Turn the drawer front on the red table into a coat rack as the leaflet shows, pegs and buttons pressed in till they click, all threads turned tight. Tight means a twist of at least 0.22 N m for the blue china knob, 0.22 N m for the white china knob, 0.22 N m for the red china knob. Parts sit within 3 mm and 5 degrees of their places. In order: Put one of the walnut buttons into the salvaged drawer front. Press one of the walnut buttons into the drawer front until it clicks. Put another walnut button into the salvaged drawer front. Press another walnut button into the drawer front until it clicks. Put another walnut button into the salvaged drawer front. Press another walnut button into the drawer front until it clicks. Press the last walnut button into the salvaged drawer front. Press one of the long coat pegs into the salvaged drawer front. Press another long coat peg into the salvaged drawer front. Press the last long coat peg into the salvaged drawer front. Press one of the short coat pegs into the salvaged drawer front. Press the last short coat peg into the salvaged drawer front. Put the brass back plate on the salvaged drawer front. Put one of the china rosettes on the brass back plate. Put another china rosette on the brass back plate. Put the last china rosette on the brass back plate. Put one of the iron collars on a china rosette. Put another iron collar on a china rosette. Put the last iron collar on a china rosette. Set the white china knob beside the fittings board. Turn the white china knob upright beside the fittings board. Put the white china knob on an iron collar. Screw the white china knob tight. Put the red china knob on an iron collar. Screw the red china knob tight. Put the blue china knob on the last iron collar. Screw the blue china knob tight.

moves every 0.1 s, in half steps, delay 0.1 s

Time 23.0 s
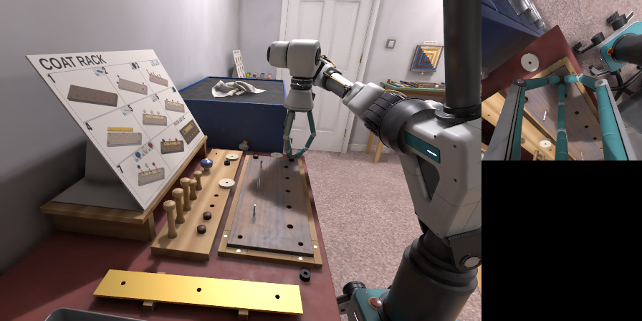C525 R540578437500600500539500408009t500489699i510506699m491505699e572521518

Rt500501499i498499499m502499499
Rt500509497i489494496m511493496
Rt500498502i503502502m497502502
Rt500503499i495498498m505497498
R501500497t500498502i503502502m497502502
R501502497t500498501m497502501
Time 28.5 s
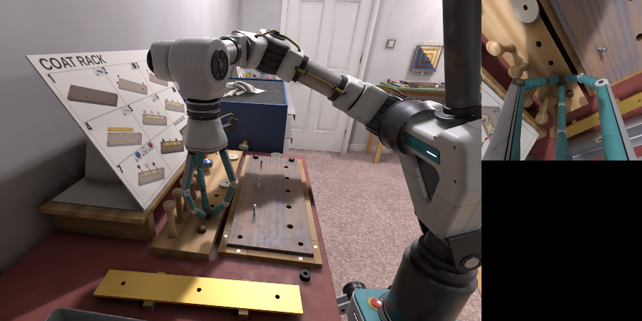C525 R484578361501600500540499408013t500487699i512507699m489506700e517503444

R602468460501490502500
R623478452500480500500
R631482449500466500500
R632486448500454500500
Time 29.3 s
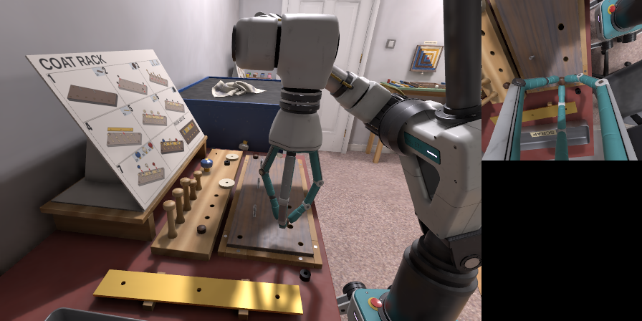C525 R526571345499600499574500433013t500487699i512506699m489506700e521494434

R537504485502478499500
R516508492501490497500
R503508498
hold
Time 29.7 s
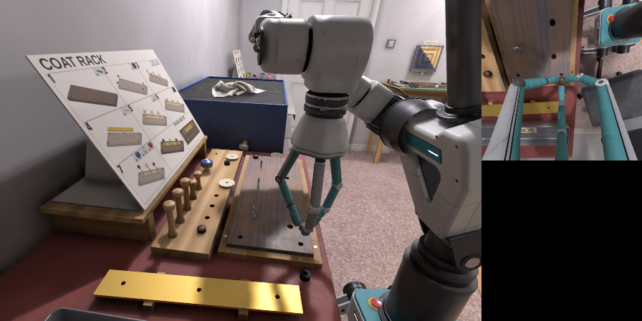C525 R530572343500600500580499440013t500487699i512506699m489506700e520494432

hold
hold
R502506499m510492496
R502516499
R500524500
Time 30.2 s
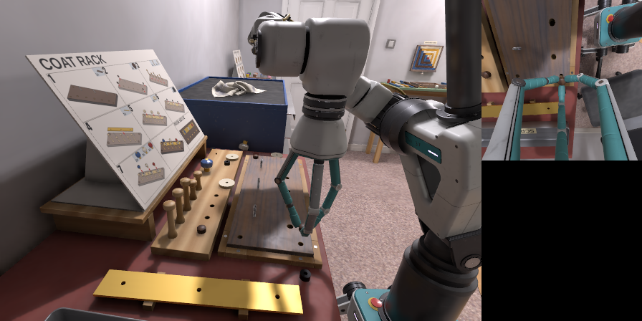C525 R530573343501600499580499440013t500487699i512506699m489506700e520495432

R499524498
R499522498
R501518497
R502514499
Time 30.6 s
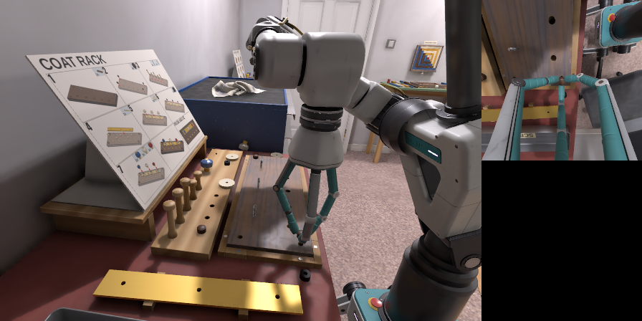C525 R530578344501600499580499440013t500487699i511506699m489506700e519497432

R503510498
hold
R502502499
Rt500508497i490495496m512492495
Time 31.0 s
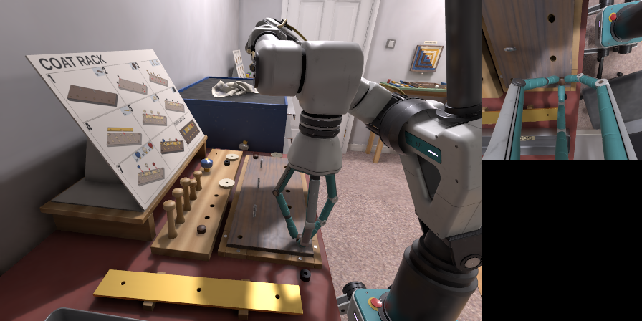C525 R530579344501600500580499440013t500487699i511506699m489506700e518498432

hold
hold
R502502499t500514496i483490493m519488492
R503504498t500513496m518489492
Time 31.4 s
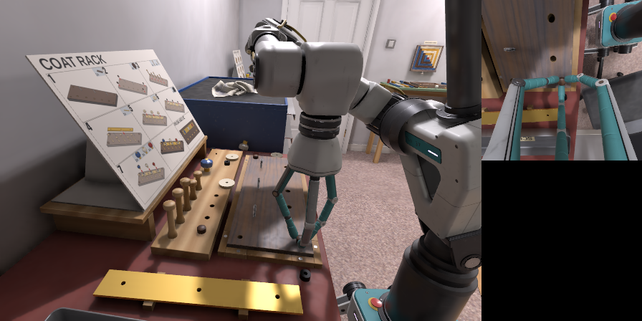C525 R530580344501600499580499440013t500487699i511507699m489506700e518498432

Rt500504499i494497498m506496498
Rt500499500i501500500m499500500
Rt500498500i501501500m498501500
R501498497t500498500i502501500m498501500
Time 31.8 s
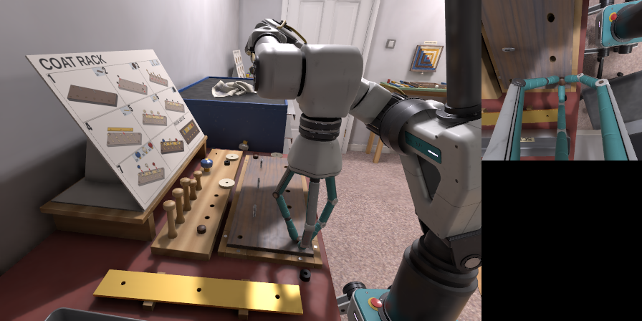C525 R530580344501600500580499440014t500487699i512507699m488506700e518498432

Rt500498500
hold
Rm498501500
Ri501501500
Rt500499500
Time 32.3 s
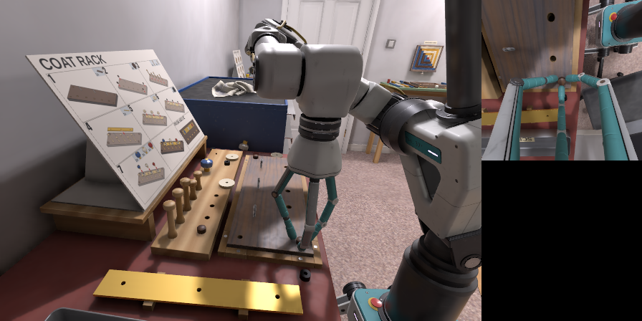C525 R530580343501600500580499440020t500484699i514508699m485508700e518498431

R502496499
R503488498501500502500
R503480498t500502500i498499500m504498499
R503482498t500504500i497498500m506497499
Ri497498500
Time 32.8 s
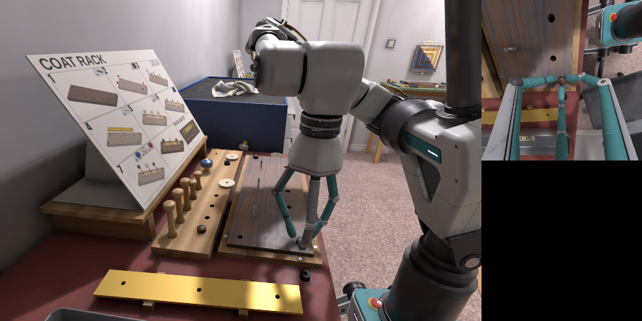C525 R530579343500600500580500440021t500483699i514509699m485508700e519497431

R502496499t500504500i497498500m504498500
Rt500504500i497498500
Rt500502499i497498499m503499499
Rt500510496i487492494m514492494
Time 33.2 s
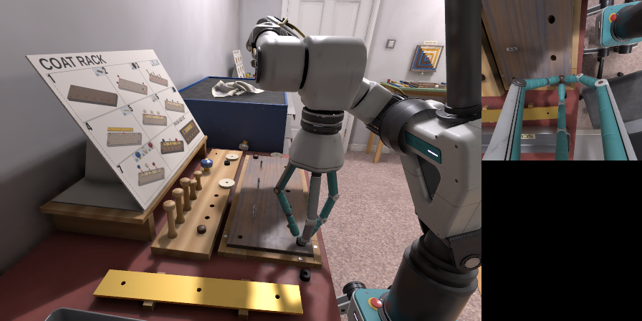C525 R530578343500600500580500440009t500489699i510506699m491505699e519497431

Rt500501500i499499500m502499500
Rt500507498i491495496m509494496
Rt500500501i499500501m501500500
Rt500499501i500501501m500501500
Rt500500501i498500500m502499500
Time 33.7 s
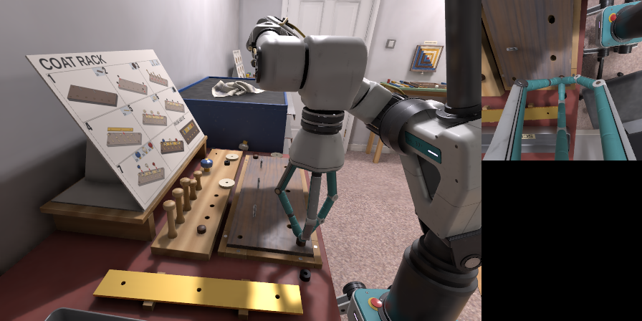C525 R530578343500600500580500440001t500492699i506504698m495503698e519497431

Rt500498501i502501501m497502501
R502502499i502501501
R502506499
R501510497
R502510496
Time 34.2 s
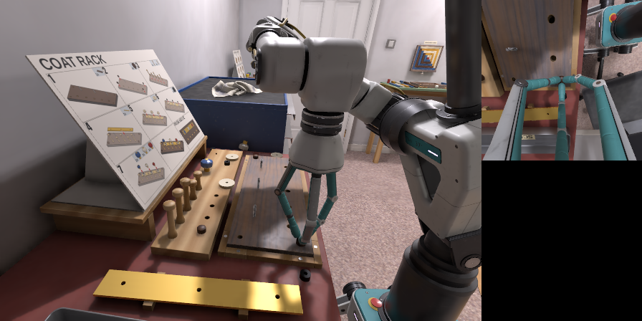C525 R530578343500600500580500440006t500490699i508505699m492505699e519497431

R502512499m499500501
R502514499
hold
hold
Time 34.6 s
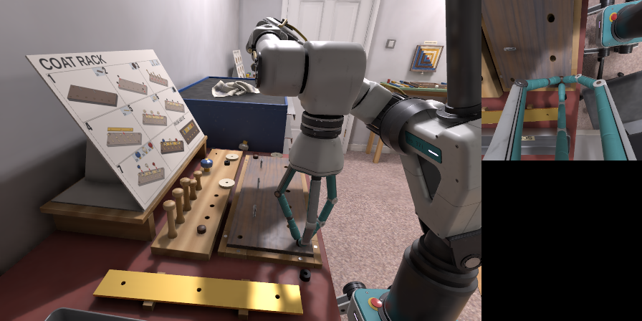C525 R530579343500600500580500440006t500490699i508504699m492505699e519497431

hold
R491490501t500503499i496498499m504498499
R473474502501502502500t500504498i495497498m505497498
R432468508501512502500t500501500i498499499m502499499
R393472513500524500500t500497501i500499500m497501501
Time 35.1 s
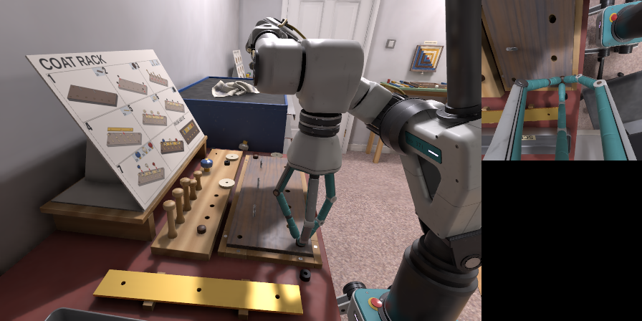C525 R527577344500600500580500440001t500493698i506504698m495503698e519497432

R364484519500540500500t500491501i507504501m492505501
R353490523500554500500t500489501i510506501m489506501
R353490523499562503500
R361490521499564503500t500496500
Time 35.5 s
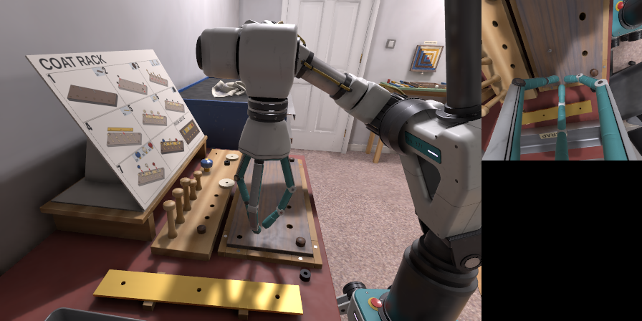C525 R503574347501600500562500421021t500483700i514508699m485508699e518500435

R384494516499554503500
R416498511501542502500e496508486
R455504506501524502500
R481508500
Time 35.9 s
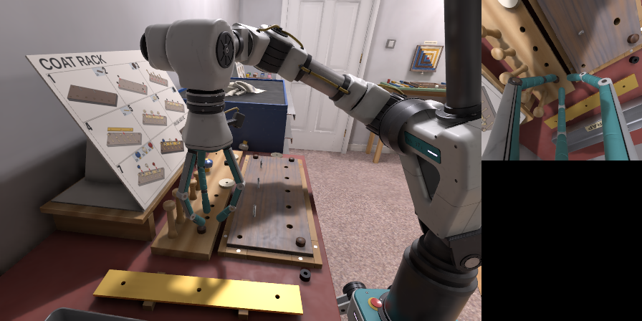C525 R485574350501600500536499407026t500480699i517510700m483510700e517501433

hold
hold
hold
hold
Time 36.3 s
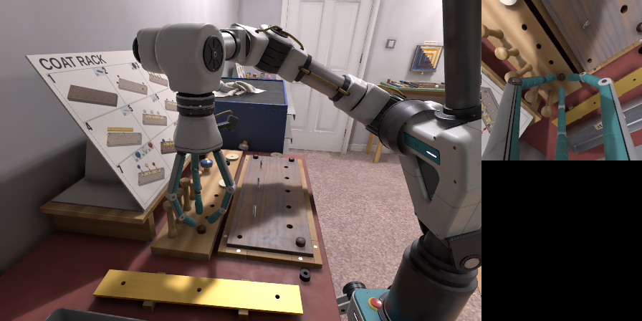C525 R482575350500600500532500405026t500480699i517510700m483510700e517501433

R502508499
R503518498500502500500
R503528498
R502528496t500502500i498499500m503499500
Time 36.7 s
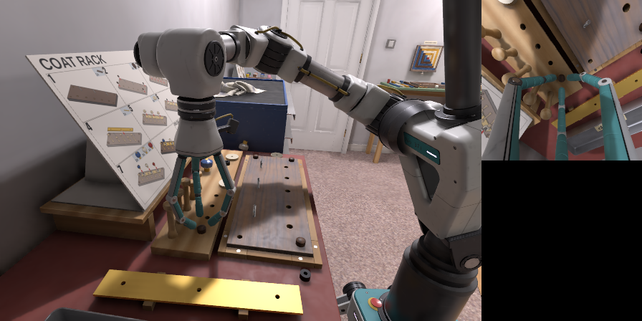C525 R482578350500600500531500405026t500480699i517510700m483510700e516502433

R503522498t500505500i496498500m505498500
R502516499i496498500m504497500
R502508499t500505500i496497500m504497500
Rt500505500i496497500m504497500
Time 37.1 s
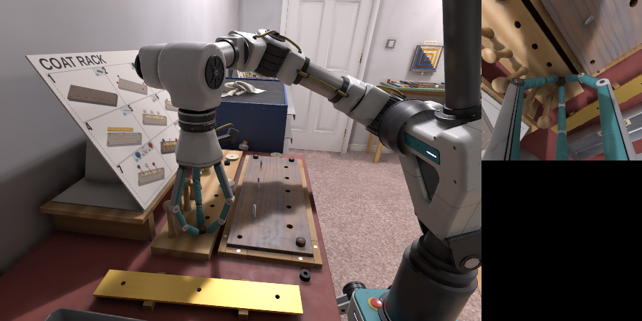C525 R482581350500600500531500405017t500485699i513507700m487507700e516504433

Rt500501500i496497500m505498500
Rt500503499i495497498m505497498
Rt500507497i490495496m510494496
R502498499t500512496i486493494m514492494
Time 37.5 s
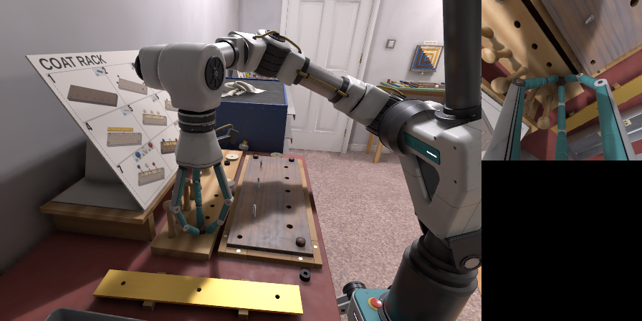C525 R482581350500600500531500405014t500486699i512506700m489506700e515504433

R503486498t500511496
R508472498
R528458492i487492494
R554454489500498500500t500509497
